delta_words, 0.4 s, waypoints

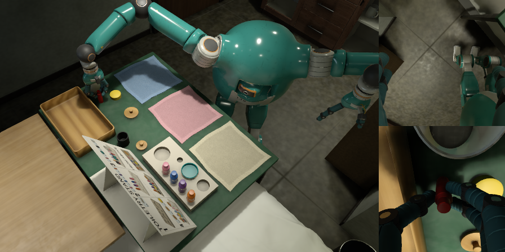R -369 998 884, 0 100 0, 74 0 67, 12, tips 0 -15 145, 12 13 146, -12 15 146. L 614 835 645, 0 100 0, -99 0 13, 126, tips 0 75 145, 12 -74 147, -12 -74 147. Base. Camera 1057, 4 81 58, 100 -5 0

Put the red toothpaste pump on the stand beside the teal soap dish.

R right 1 up 48 near 1 close 12t500511495i500491497m500491497 L right 0 B500500500
